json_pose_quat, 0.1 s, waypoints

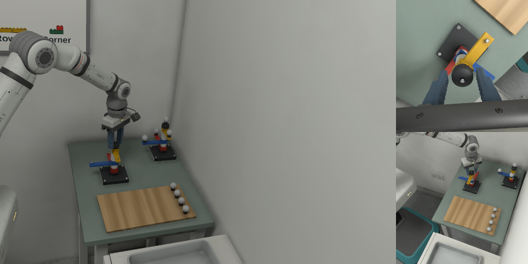R 475 399 156, -1 0 -100, -60 -80 1, 42. Camera 438 -899 968, 23 84 -49, 97 -18 14
{"arm": {"position": [0.475, 0.399, 0.156], "rotation": [0.003, 0.948, -0.318, -0.002], "gripper": 0.042}}

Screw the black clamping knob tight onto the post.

{"arm": {"position": [0.475, 0.399, 0.155], "rotation": [0.002, 0.985, -0.170, 0.001]}}
